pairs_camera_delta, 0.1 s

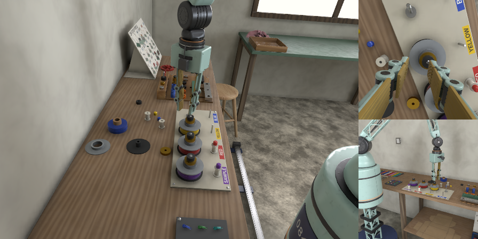R 27 -54 968, -6 84 55, 87 32 -38, 40. Base. Camera 610, 6 -84 -55

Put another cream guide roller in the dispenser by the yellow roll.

position x=-20 y=-1 z=+5 rotation rx=+1.2 ry=-15.9 rz=-10.4 | base forward=+0 left=+0 turn_left=+0.0
